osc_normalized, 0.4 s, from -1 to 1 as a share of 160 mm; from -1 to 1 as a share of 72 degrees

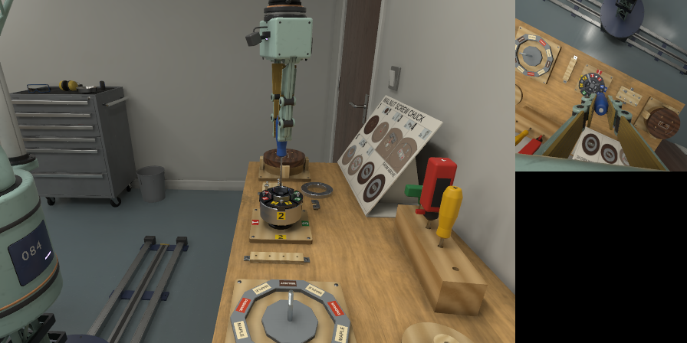R 755 110 236, 0 0 -100, -31 95 0, 25. Camera 730 -645 432, -4 93 -38, 100 5 0

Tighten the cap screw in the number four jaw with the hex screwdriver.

[0.000, -0.001, 0.047, 0.000, 0.001, 0.418, 1.00]
